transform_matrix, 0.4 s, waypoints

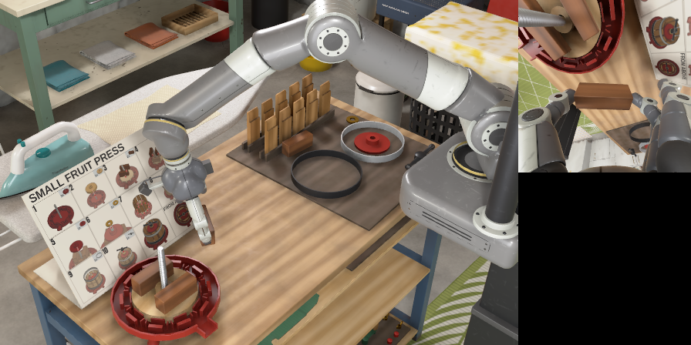R 527 399 183, -10 -18 -98, 87 -50 0, 95, tips 0 -62 176, 30 98 175, 0 56 178, -30 102 174. Base. Camera -435 1197 1266, 55 -57 -61, -72 -69 0
matrix: 0.489 0.866 -0.099 0.527 0.849 -0.499 -0.175 0.399 -0.201 0.002 -0.980 0.183; gripper: 0.095; thumb: 0.000 -0.062 0.176; index: 0.030 0.098 0.175; middle: 0.000 0.056 0.178; ring: -0.030 0.102 0.174
base: 0.000 0.000 0.000

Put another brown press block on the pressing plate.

matrix: 0.049 0.999 -0.010 0.506 0.980 -0.050 -0.193 0.484 -0.194 0.000 -0.981 0.184; gripper: 0.080; thumb: 0.000 -0.050 0.176; index: 0.030 0.098 0.176; middle: 0.000 0.039 0.177
